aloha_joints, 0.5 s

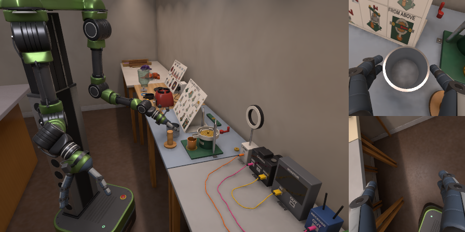R joints 46 -4 116 40 -69 101, 461 -519 200, 36 -36 -86, -89 -42 -19, 126, tips 0 -75 146, 12 74 147, -12 74 147. L joints -5 -15 99 -6 -26 129, 516 270 65, 48 54 -69, 74 -67 0, 100, tips 0 58 145, 12 -58 146, -12 -60 147. Torso joints 724. Base. Camera 894 -939 745, -26 86 -43, 96 29 0
[-0.082, -0.263, 1.727, -0.113, -0.456, 2.256, 0.79, 0.000, 0.058, 0.145, 0.012, -0.058, 0.146, -0.012, -0.060, 0.147, 0.804, -0.076, 2.021, 0.699, -1.210, 1.756, 1.00, 0.000, -0.075, 0.146, 0.012, 0.074, 0.147, -0.012, 0.074, 0.147, 0.724, 0.000, 0.000, 0.000]

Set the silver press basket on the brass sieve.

[-0.082, -0.260, 1.705, -0.115, -0.436, 2.260, 0.58, 0.000, 0.052, 0.145, 0.012, -0.051, 0.146, -0.012, -0.050, 0.147, 0.805, -0.076, 2.022, 0.700, -1.210, 1.755, 1.00, 0.000, -0.075, 0.146, 0.012, 0.074, 0.147, -0.012, 0.074, 0.147, 0.724, 0.000, 0.000, 0.000]
